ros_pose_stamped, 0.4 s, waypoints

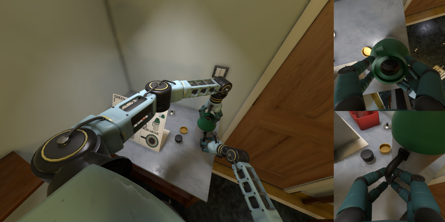R 527 101 111, 31 67 -67, 91 -42 0, 4, tips 18 -9 130, 19 11 132, -19 11 131, -19 -11 131. L 616 147 231, 1 0 -100, 1 -100 0, 60, tips 20 39 131, 19 -38 131, -19 -38 131, -19 40 131. Base. Head 40 45. Camera 118 53 731, 54 45 -71, 64 -76 0
right_pose: {position: {x: 0.5268, y: 0.1014, z: 0.1114}, orientation: {x: -0.771, y: -0.491, z: -0.341, w: 0.219}}
right_gripper: {position: 0.0040}
right_thumb: {thumb_x: 0.0181, thumb_y: -0.0094, thumb_z: 0.1301}
right_index: {index_x: 0.0186, index_y: 0.0108, index_z: 0.1315}
right_middle: {middle_x: -0.0186, middle_y: 0.0109, middle_z: 0.1312}
right_ring: {ring_x: -0.0186, ring_y: -0.0109, ring_z: 0.1312}
left_pose: {position: {x: 0.6159, y: 0.1474, z: 0.2309}, orientation: {x: 1.000, y: 0.003, z: 0.003, w: 0.001}}
left_gripper: {position: 0.0603}
left_thumb: {thumb_x: 0.0203, thumb_y: 0.0388, thumb_z: 0.1308}
left_index: {index_x: 0.0186, index_y: -0.0377, index_z: 0.1311}
left_middle: {middle_x: -0.0186, middle_y: -0.0381, middle_z: 0.1310}
left_ring: {ring_x: -0.0186, ring_y: 0.0399, ring_z: 0.1312}
base: {forward: 0.0000, left: 0.0000, turn_left: 0.000}
head: {pan: 0.700, tilt: 0.786}

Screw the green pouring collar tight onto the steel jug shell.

right_pose: {position: {x: 0.5270, y: 0.1000, z: 0.1123}, orientation: {x: -0.771, y: -0.490, z: -0.342, w: 0.220}}
right_gripper: {position: 0.0000}
right_thumb: {thumb_x: 0.0177, thumb_y: -0.0050, thumb_z: 0.1290}
right_index: {index_x: 0.0186, index_y: 0.0109, index_z: 0.1310}
right_middle: {middle_x: -0.0186, middle_y: 0.0109, middle_z: 0.1315}
right_ring: {ring_x: -0.0186, ring_y: -0.0109, ring_z: 0.1315}
left_pose: {position: {x: 0.6021, y: 0.1591, z: 0.2670}, orientation: {x: 0.999, y: 0.054, z: 0.002, w: 0.001}}
left_gripper: {position: 0.0742}
left_thumb: {thumb_x: 0.0183, thumb_y: 0.0456, thumb_z: 0.1309}
left_index: {index_x: 0.0186, index_y: -0.0449, index_z: 0.1311}
left_middle: {middle_x: -0.0186, middle_y: -0.0451, middle_z: 0.1310}
left_ring: {ring_x: -0.0186, ring_y: 0.0452, ring_z: 0.1312}
base: {forward: -0.0001, left: 0.0000, turn_left: 0.000}
head: {pan: 0.699, tilt: 0.785}
